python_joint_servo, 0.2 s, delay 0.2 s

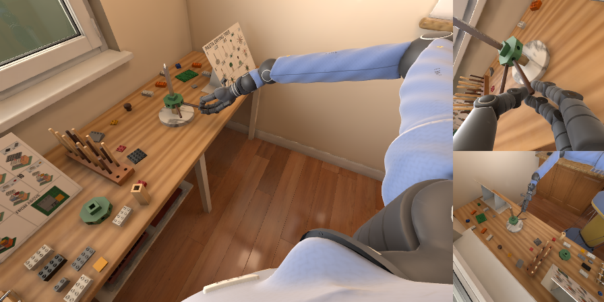R joints 88 61 -107 101 -20 10 -133, 875 -246 97, 44 67 -60, 11 -70 -71, 0, tips 0 -11 175, 15 14 178, -15 2 175. Torso joints 586. Base. Camera 127 -39 688, 59 -26 -76, -40 -91 0
arm.servo_j([1.533, 1.057, -1.873, 1.762, -0.352, 0.182, -2.316])
arm.gripper.move(0.000)
arm.move_thumb(0.000, -0.011, 0.175)
arm.move_index(0.015, 0.014, 0.178)
arm.move_middle(-0.015, 0.002, 0.175)
torso.move(0.586)
base.move(0.000, 0.000, 0.000)

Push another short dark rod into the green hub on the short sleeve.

arm.servo_j([1.531, 1.045, -1.868, 1.757, -0.353, 0.172, -2.305])
arm.move_thumb(0.000, 0.001, 0.170)
arm.move_index(0.015, -0.004, 0.170)
arm.move_middle(-0.015, -0.001, 0.173)
